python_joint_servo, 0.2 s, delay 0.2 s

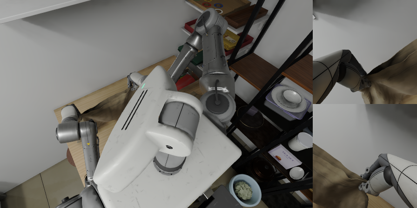R joints 91 64 -132 131 -13 -61 137, 573 -177 342, 32 14 -94, 94 10 33, 0, tips 17 40 135, 28 51 135, 8 54 137, -11 51 131. L joints 11 5 -21 131 -6 -84 21, 570 142 341, 33 -13 -94, -94 8 -34, 0, tips 17 -39 135, 19 -55 135, 8 -52 136, -12 -51 132. Torso joints 939. Base. Camera -8 87 1087, 44 -35 -83, -60 -80 2
right.servo_j([1.587, 1.122, -2.310, 2.291, -0.222, -1.058, 2.384])
right.gripper.move(0.000)
right.move_thumb(0.017, 0.040, 0.135)
right.move_index(0.028, 0.051, 0.135)
right.move_middle(0.008, 0.054, 0.137)
right.move_ring(-0.011, 0.051, 0.131)
left.servo_j([0.185, 0.094, -0.370, 2.295, -0.103, -1.458, 0.372])
left.gripper.move(0.000)
left.move_thumb(0.017, -0.039, 0.135)
left.move_index(0.019, -0.055, 0.135)
left.move_middle(0.008, -0.052, 0.136)
left.move_ring(-0.012, -0.051, 0.132)
torso.move(0.939)
base.move(0.000, 0.000, 0.000)

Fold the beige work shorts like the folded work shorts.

right.servo_j([1.608, 1.098, -2.288, 2.205, -0.183, -0.980, 2.391])
right.move_thumb(0.020, 0.069, 0.122)
right.move_index(0.021, 0.038, 0.129)
right.move_middle(0.006, 0.044, 0.131)
right.move_ring(-0.011, 0.052, 0.131)
left.servo_j([0.252, 0.101, -0.331, 2.208, -0.066, -1.427, 0.374])
left.move_thumb(0.021, -0.070, 0.122)
left.move_index(0.021, -0.038, 0.129)
left.move_middle(0.006, -0.043, 0.131)
left.move_ring(-0.012, -0.052, 0.131)
torso.move(0.938)
base.move(-0.029, -0.003, 0.000)
